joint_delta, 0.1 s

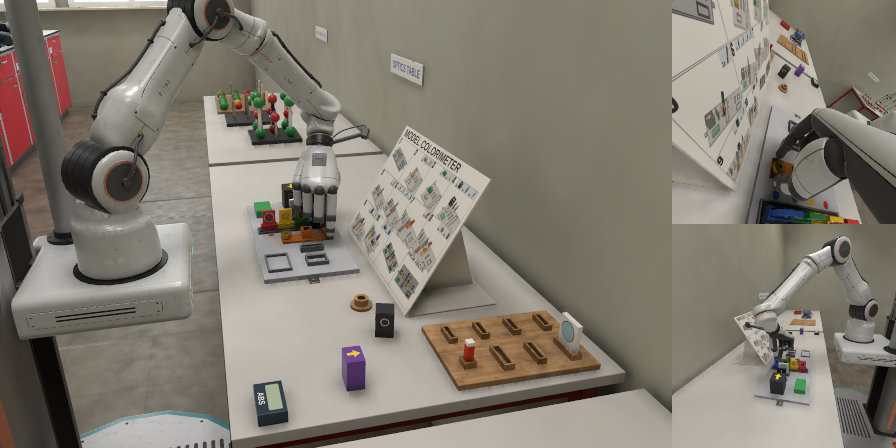R joints -37 36 95 -51 96 122, 506 210 40, -1 0 -100, -26 -96 0, 14, tips 14 42 178, 30 91 178, 9 64 99, -14 58 89, -30 58 80. Torso joints 471. Base. Camera 245 -1022 592, 21 89 -40, 97 -23 -1

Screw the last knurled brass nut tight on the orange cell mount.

R500500500500500500487t488509499i511492499m500500499r500500500l501500500 B500500500
